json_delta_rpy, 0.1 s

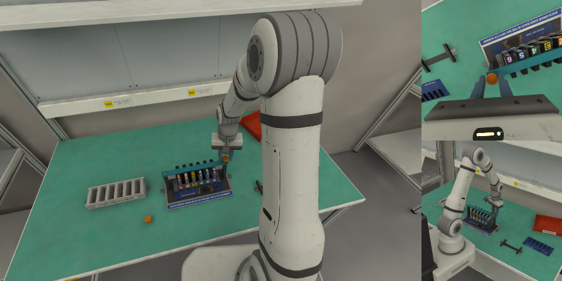R 490 61 151, -1 -1 -100, 8 100 -1, 29. Base. Camera 3 146 775, 68 -4 -73, -5 -100 0

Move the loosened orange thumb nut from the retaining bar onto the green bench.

{"arm": {"position": {"x": 0.1, "y": 0.0, "z": 0.4}, "rotation": {"roll": 0.0, "pitch": 0.0, "yaw": -4.7}}}
